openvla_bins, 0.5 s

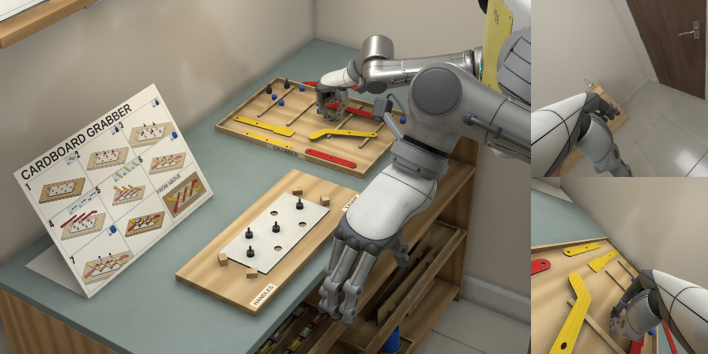R 169 -161 2179, 3 74 67, -91 -26 32, 3, tips 16 37 134, 17 63 135, 7 49 67, -11 47 60. L 119 121 996, 4 81 58, 72 -43 55, 104, tips 9 10 133, 25 -112 135, 6 -113 135, -11 -113 131. Base. Camera 1159, -4 -81 -58

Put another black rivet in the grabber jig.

129 128 129 66 113 152 0 128 128 128 128 128 128 128 128 128 128 128 128 128 128 128 128 128 128 255 128 128 128 128 128 128 128 128 128 128 128 128 128 128 128
